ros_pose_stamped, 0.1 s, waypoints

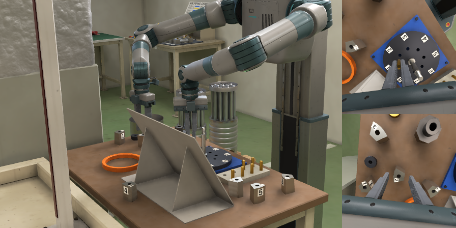R 559 -263 79, 0 0 -100, -9 100 0, 60. L 495 3 98, 0 0 -100, -85 52 1, 11. Base. Camera 1532 1496 725, -51 -81 -28, -84 54 -3
right_pose: {position: {x: 0.5588, y: -0.2635, z: 0.0794}, orientation: {x: 0.044, y: -0.999, z: -0.002, w: 0.001}}
right_gripper: {position: 0.0602}
left_pose: {position: {x: 0.4951, y: 0.0031, z: 0.0982}, orientation: {x: 0.489, y: -0.872, z: -0.003, w: 0.000}}
left_gripper: {position: 0.0111}
base: {forward: 0.0000, left: 0.0000, turn_left: 0.000}

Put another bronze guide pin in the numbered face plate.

right_pose: {position: {x: 0.5591, y: -0.2627, z: 0.0794}, orientation: {x: 0.043, y: -0.999, z: -0.001, w: 0.001}}
left_pose: {position: {x: 0.4858, y: -0.0022, z: 0.0755}, orientation: {x: 0.489, y: -0.872, z: -0.001, w: 0.000}}
left_gripper: {position: 0.0071}
base: {forward: 0.0003, left: 0.0001, turn_left: -0.001}
